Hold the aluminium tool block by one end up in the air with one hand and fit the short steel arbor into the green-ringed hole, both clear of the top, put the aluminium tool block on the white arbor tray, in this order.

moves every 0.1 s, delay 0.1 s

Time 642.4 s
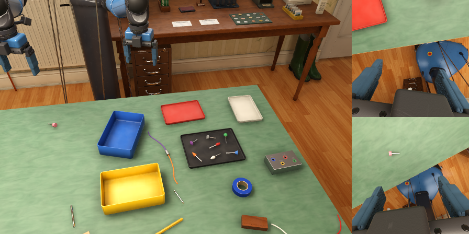C544 R372638448500600500402500518094e347602521 L469650484500600500402500518094e435617552

hold
B501502502
B505508507
B509517513
B514526519
B518533525
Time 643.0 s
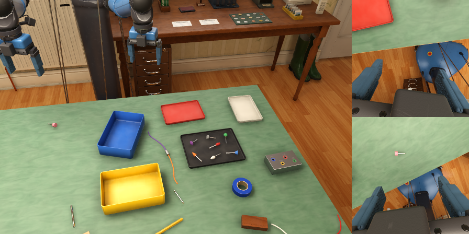C544 R379637445501600499401501515094e352602518 L475649484500600500401501515094e439617550

B521540531
B524546536
B526552540
B528556543
B529558544
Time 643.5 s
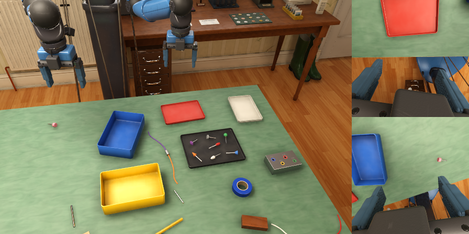C544 R420638428500600500400500502094e380602498 L510650479500600500400500502094e463617542

B530559546
B531560547
B531560546
B529558544
B527554542
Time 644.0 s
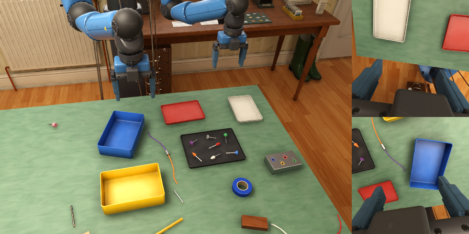C544 R477638415500600500401500484094e425602477 L557650481500600500401500484094e498617534

B525550539
B523544534
B520538529
B516530524
B512523518
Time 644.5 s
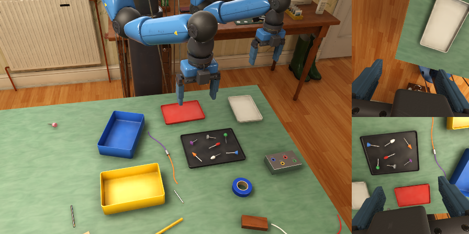C544 R521638413500600500404500471094e462602467 L591651488499600500404499471094e527617534

B508514511
B504506505
hold
hold
hold
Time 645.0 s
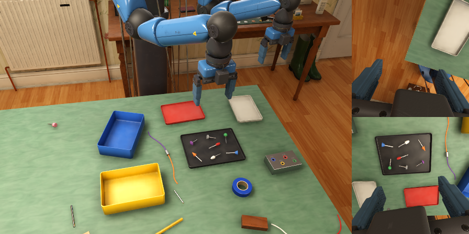C544 R529638413500600500405500468094e473602465 L597650491500600500405500468094e535617534

hold
hold
R499500495500499500460 L501499490499496499492
R495499490500498500460 L498497479499491497500
R490499486500498500460 L496494468498487496500
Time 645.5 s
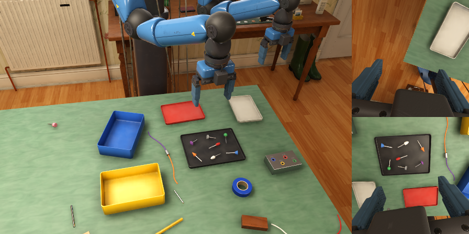C544 R529638411500600500405500467094e472602464 L597650488501600499407501464094e535617534

R488499482500497500500 L495493460497483495500
R488499480500497500460 L496493457497482495500
R490499480500497500460 L497493457497482495500
R490499480500497500460 L497494457496482495500
R490499481500497500500 L497494457496482495500
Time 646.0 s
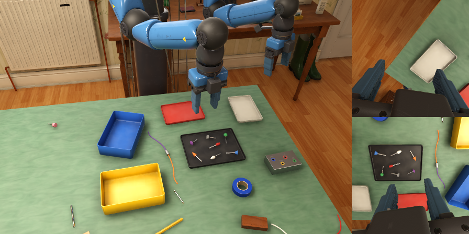C544 R523637401500600500407500462041e471600459 L595646466512599497423507436086e542616528

R489498481500497500500 L497493458496482495500
R488498480500497500500 L496492458497482495500
R488499481500497500500 L496492458497482495500
R488499481499497500500 L496493458496482494500
R489498480499497500500 L496493458496482494500
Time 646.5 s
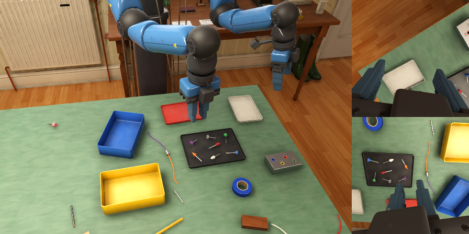C544 R516637391500600500410501457022e470598453 L593643442523597497450509414086e547614513

R489499481500497501500 L496493459497483495500
R490499481500496501500 L497493459497483495500
R489498481500496500500 L496493459497482495500
R489498481500497500500 L496492459496482495500
R489499480500497500500 L496492458496482494500
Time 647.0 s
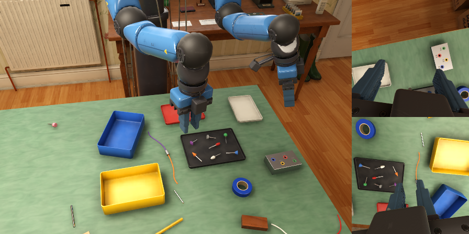C544 R510636380500600500413500451022e469594447 L591639419533594502484508402086e550608494

R489499480500497500500 L496492459497482494500
R489498481500497500500 L495492460497483495500
R490499483499497500500 L496493464497485496500
R492499486499498500500 L497495471497487496500
R494499490 L497496478497490497500
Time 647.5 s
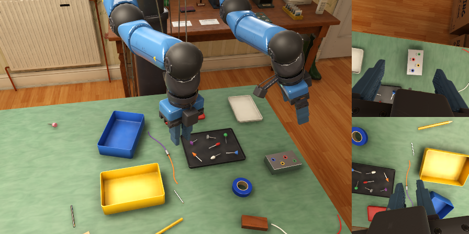C544 R504636370500600500416500446022e467589440 L588636398541591509516503401086e550594472

R495498493500499500500 L498496485498494498500
L499497493499497499500
L500499498
hold
hold
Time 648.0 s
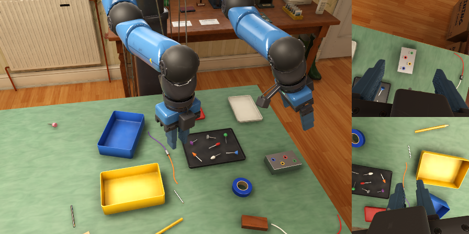C544 R503636367500600500416500445022e467587438 L588635392543590511525500403086e550586465

hold
R500500500
R500501500 L500501500
R500505500e500506500 L500505501e500506500
R500512500e500513500 L500512501e500513500
R500518500e500519500 L500518500e500519500
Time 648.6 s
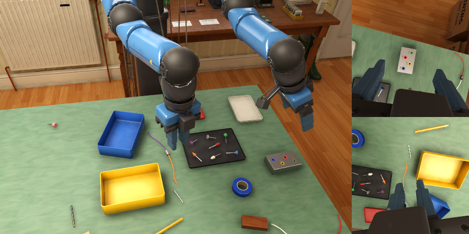C544 R503638367500600500416500445022e467588438 L588637392543590511525500403086e550587465

R500522500e500522501 L500522500e500521500
R500527500e499522501 L500527500e500522500
R500524500e500521501 L499525500e500521500
R500520500e500521500 L499520500e500520500
R500519501e500521500 L500518500e500521500
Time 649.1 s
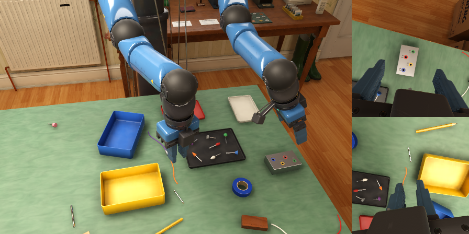C544 R503651367500600500416500445022e467599438 L588650392542590511525500403086e550598465

R500521501e500522501 L500521501e500521500
R500521500e500521501 L500521501e500521500
R500521500e500521500 L500521500e500521500
R500520500e500521500 L500519500e500521500
R500520500e500521500 L500520500e500521500
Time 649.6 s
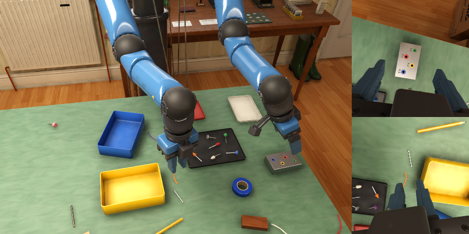C544 R503662367500600500416500445022e467610438 L588661392543590511524500403086e550610465

R500519500e500521500 L500520500e500521500
R500520501e500522500 L500520501e500521500
R500520501e500521501 L500520501e500521500
R500518500e500520500 L500517500e500520500
R500512500e500518499 L500512500e500518500
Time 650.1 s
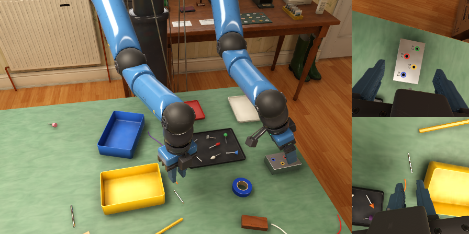C544 R503673367500600500416500445022e467622438 L588673392543590511524500403086e550622465

hold
hold
hold
R499501501
hold
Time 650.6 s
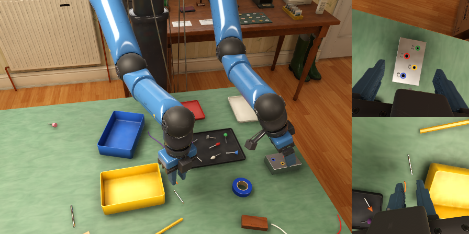C544 R503675367500600500416500445022e467627438 L588674392543590511524500403086e550626465

R500501500 L500501500
R500507500 L504506501
R499515500 L509511503
R498524500500501500500 L514518505
R498531500 L518524506500501500500
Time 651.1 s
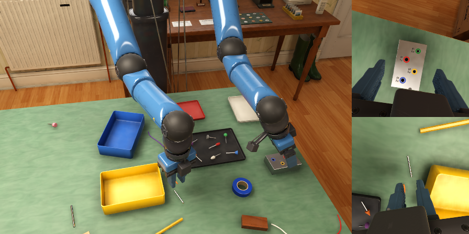C544 R503680367500600500416500445022e467627438 L590678393543590511524500403086e550626465

R499529500 L516524505
R500522500 L511519503
R500514500 L507512502
R499508501 L503506501
R499503501 L500502501
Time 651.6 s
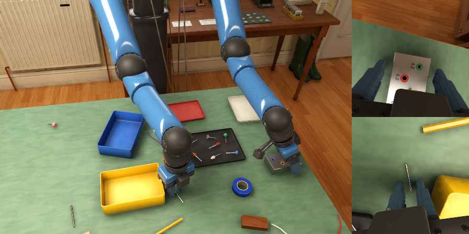C544 R502693367499600500416500446023e466627438 L597688395543590511524500403086e554627466

hold
R500502501500501500500 L500500500
hold
R499502500500500500500
hold
R500502501500500500478 L500500500500500500460
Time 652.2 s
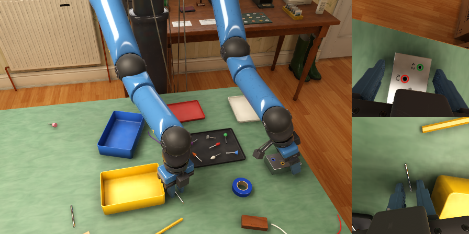C544 R502693367500600500415500447022e466627438 L597688395543590510524500403086e554627466

L500500500500500500460
L500500500500500500460
hold
L500500500500500500460
R499502500 L500500499500500500460
L500500499500500500490
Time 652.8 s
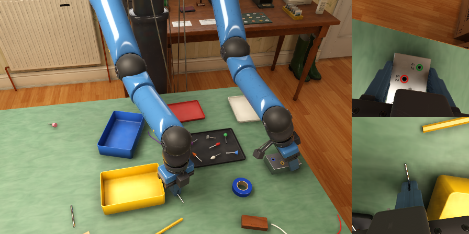C544 R502693367500600500415500447003e466627438 L597688395543590510524500403060e554627466

L500500500500500500490
L500500500500500500490
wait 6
R499490500502501500500 L500488499
R500478501504502500500 L500474500
R502464505507503500500 L498460503500503500500
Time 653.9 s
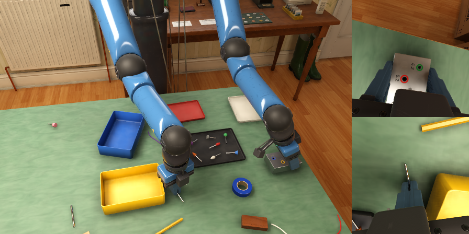C544 R502690367500600502415501448003e466627438 L597685395543590510524500403060e554627466

R505459511510505500500 L496454509500507500500
R511467519512507500500 L494466515500511500500
R516480526514508500500 L493484520500515500500
R520488529515509499500 L492495522500518500500
R523491528514509499500 L492497522500518500500
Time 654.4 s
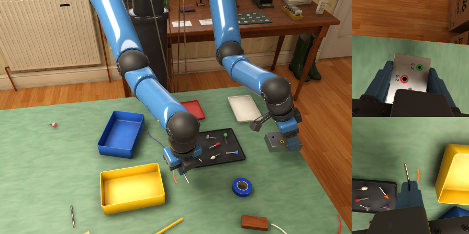C544 R508674376502597523409511459003e469621434 L594670402543590501503500400060e552635475

R526493526513510498500 L491498522500518500500
R529494524513511496500 L491497522500518500500
R528494525513511495500 L491497523501518500500
R527493525512510496500 L491497523501518500500
R526493526513510496500 L490497522500518500500
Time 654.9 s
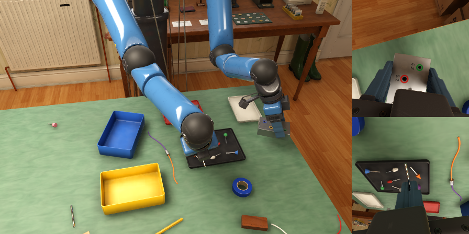C544 R523671390514588544405524482003e474617433 L590669414541590487469500405060e548647492

R525493526513510496500 L490498522500517500500
R523493526513510497500 L491498523500517500500
R523492526514510498500 L490498523500518500500
R521491526514509498500 L490497523500518500500
R520490526514508498500 L490497523500518500500
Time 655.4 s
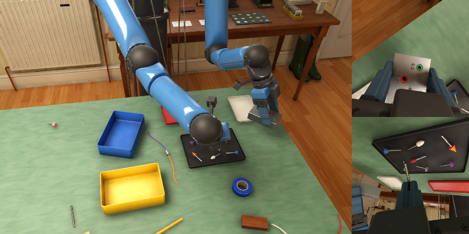C544 R537667404528574561405530507003e477617435 L585669426534590473438500421060e545653508

R518490527515508498500 L490498522500518500500
R517490527516507499500 L490498522501518500500
R516490527516506499500 L490498523501518500500
R515489528516505499500 L489497523500518500500
R513489529516505500500 L490497523500517500500
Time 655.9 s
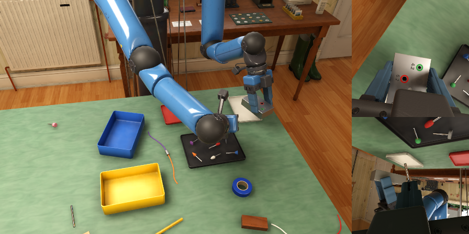C544 R547662419539553575408527528003e478621439 L579668439523590463415500447060e542656523

R512488529516504500500 L490498524500517500500
R510487531517503500500 L489498524500518500500
R509487531517503501500 L489498523501518500500
R512489530516504500500 L491498521501515500500
R516489528516506499500 L493498517500513500500
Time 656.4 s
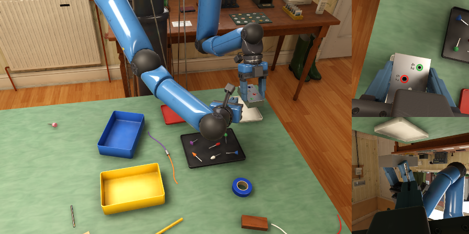C544 R554655435544529585410515541003e478628446 L574668451509590458402500479060e536656535

R519490527516507500500 L494498513500510500500
R521491527515508500500 L495498510501507500500
R521494526512507499500
R519498524510506499500 L499499502500501500500
R515501519508505500500 L500499501
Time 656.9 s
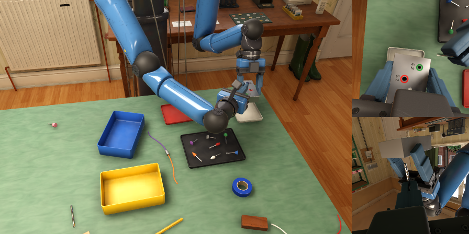C544 R565651450555506583416504555003e477636456 L572667456504590457400500492060e533656540

R510503513505503500500
R505502507
hold
hold
hold
hold
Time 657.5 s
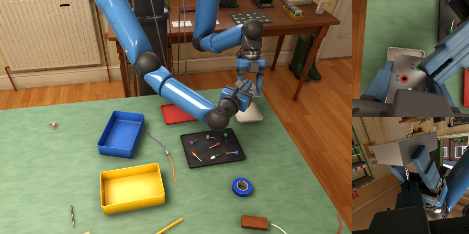C544 R569652455558500582418500558003e477638460 L572667457504590457400500492060e533656540

hold
R499499501 L499498501
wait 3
R500499499
R501499499501500499500
R501500499
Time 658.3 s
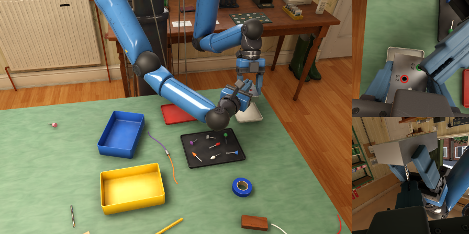C544 R569652454558500582418500558003e477638460 L572667457504590457400500492060e533656540

R501501500
R500501500
R499502500
R499503500
R500504501
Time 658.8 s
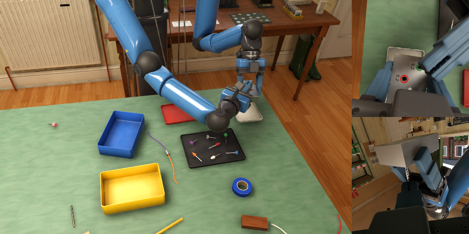C544 R569653454558499582418500558003e477637460 L572667457504590457400500492060e533656540

R500505501
R500506500
R499498500 L500498501
L500499501
hold
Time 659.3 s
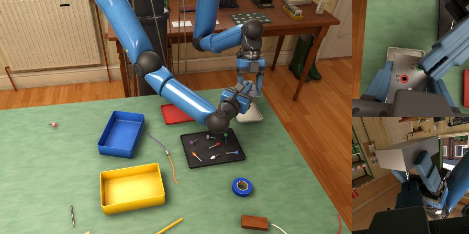C544 R569653454558499581419500558003e478637459 L572668457503590457400500492060e533656540

hold
R500499500
hold
R499500500
R499501500
R499502500
R499503500
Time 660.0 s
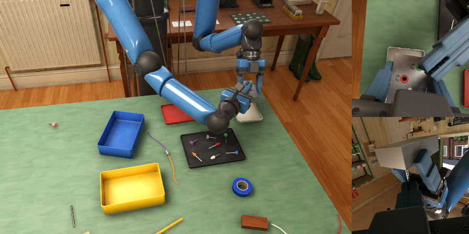C544 R569654454558499582418500558003e477637459 L572668457503590457400500492060e533656540

R499505500
R499505500
R500505500
R500505500
R499506500
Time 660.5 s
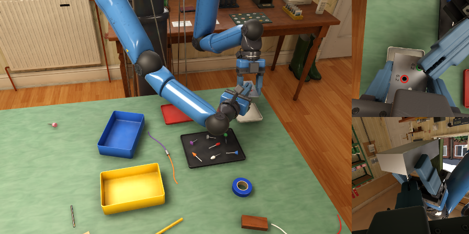C544 R569656454558499582418500558003e478636459 L572668457504590457400500492060e533656540

R499506500 L499497501500500500500
R499507500
R499507500
R499506500 L500496501
R499505500
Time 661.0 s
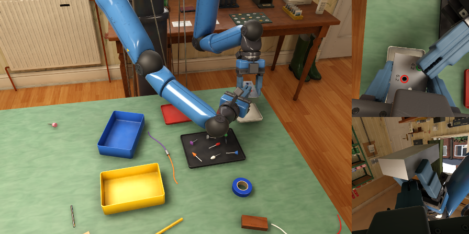C544 R569658454558498582418500558003e479636458 L572668457504591458400501492060e533656540

hold
R499499500 L500499501500500500500
hold
R499499500500500500500
hold
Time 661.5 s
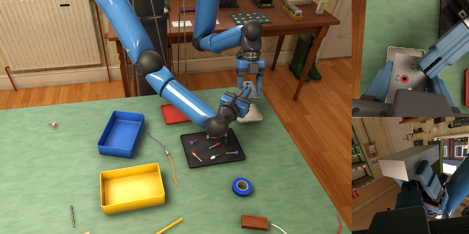C544 R569659454558499581419500558003e479636458 L572668457504591458400501493060e533656540

hold
hold
R499499500500500500510
R499499500500500501507
hold
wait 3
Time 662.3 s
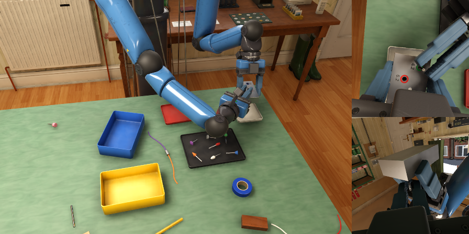C544 R569659454558499581419499558012e478636458 L572668457504591458400501492060e533656540

hold
hold
R497500496
R491500488
R484498478 L499498500
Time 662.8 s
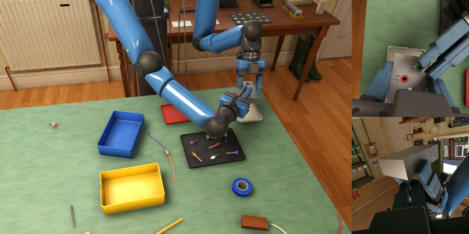C544 R568659453558499581419499558009e478636458 L572669457504591458400501492060e533656540

R477494469
R475491466 L501508501500498500500
R478488470 L504528504499495500500
R483488477 L505540505499494500500
R488491483 L503536505499496500500
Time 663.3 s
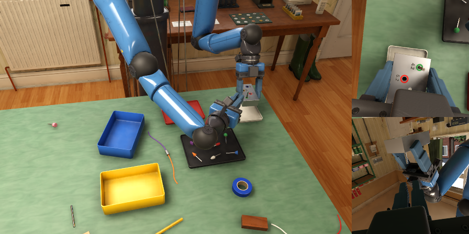C544 R557655438558499581419499558009e475633450 L573674457505590458401501489060e531655543

R492494489 L501525503500498500500
L500512501
L500504501
L500501501
R500499501
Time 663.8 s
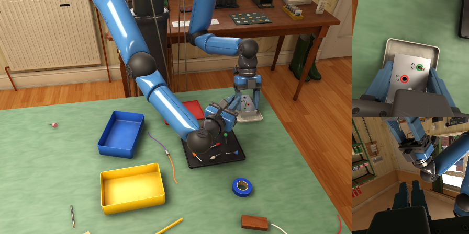C544 R553653433558499581419499558009e474631447 L574687458507590457401501485060e528654548

hold
hold
hold
L500501500500500500514
hold
hold
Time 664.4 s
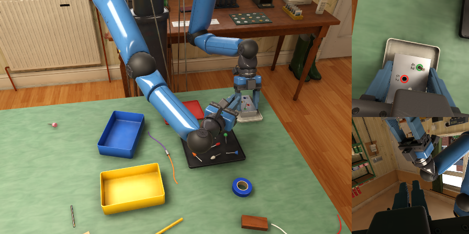C544 R554653433558499581419499558009e474631447 L574687458507590457401500485060e527654548

hold
hold
hold
hold
hold
L499496501
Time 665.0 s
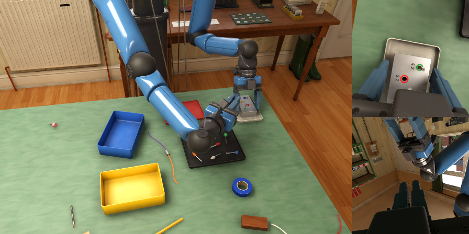C544 R554653433558499581419499558009e474631447 L574688458507590457401500485074e528654548

L499490502
L499481505
L499469508
L499463509
L499466508
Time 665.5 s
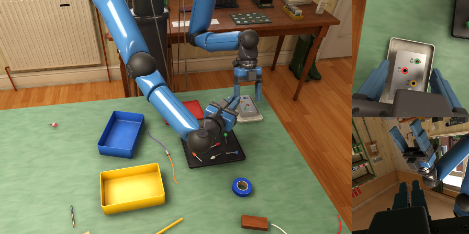C544 R554653433558499581419499558009e474631447 L573677461507590457401501485074e528654548

L499473506
L499482504
L499490502
hold
hold
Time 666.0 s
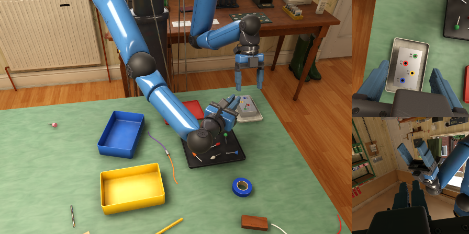C544 R554653433558499581419499558009e474631447 L573666463507590457401500485074e529655544

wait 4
L501499500
hold
L500500500
hold
hold
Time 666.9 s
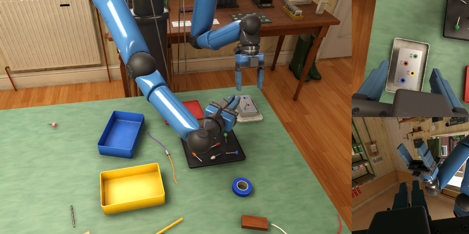C544 R554653433558499581419499558009e474631447 L573666463507590457401500485074e530655544

hold
hold
hold
hold
hold
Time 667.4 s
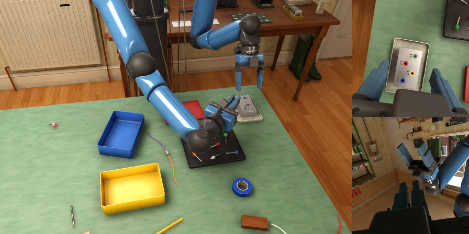C544 R554653433558499581419499558009e474631447 L573666463507590457401500485074e530655544

done
